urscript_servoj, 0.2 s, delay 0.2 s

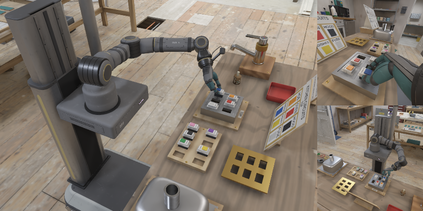R joints -98 98 -94 81 49 75 128, 468 281 72, 63 -2 -78, -1 -100 2, 8, tips 14 25 104, 14 54 105, 6 37 53. Torso joints 474. Base. Camera 671 -627 787, -36 66 -66, 89 45 -4
servoj([-1.7180, 1.7132, -1.6352, 1.4092, 0.8489, 1.3086, 2.2280])
rq_move(229)
set_thumb([0.014, 0.025, 0.104])
set_index([0.014, 0.054, 0.105])
set_middle([0.006, 0.037, 0.053])
set_torso([0.474])
set_base([0.000, 0.000, 0.0000])

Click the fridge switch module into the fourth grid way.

servoj([-1.7138, 1.7301, -1.6180, 1.4000, 0.8586, 1.2972, 2.2454])
rq_move(255)
set_thumb([0.018, 0.054, 0.090])
set_index([0.018, 0.024, 0.090])
